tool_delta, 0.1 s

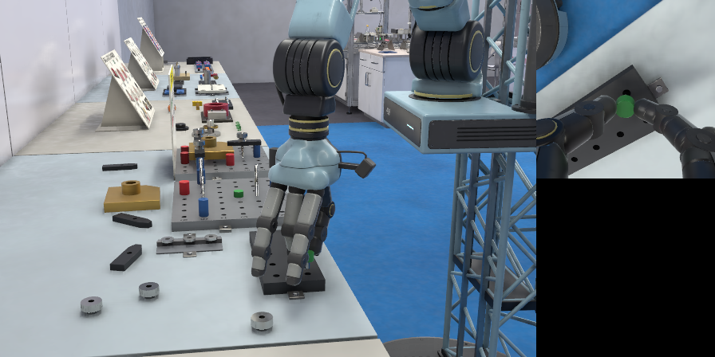R 58 362 907, 0 100 0, -50 0 -87, 17, tips 0 -22 176, 30 103 173, 0 18 178, -30 98 175. Base. Camera 427, 0 27 96, 100 1 0

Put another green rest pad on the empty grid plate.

R477486467500500500485t500507498i500496501m500489496r500497501 B500500500
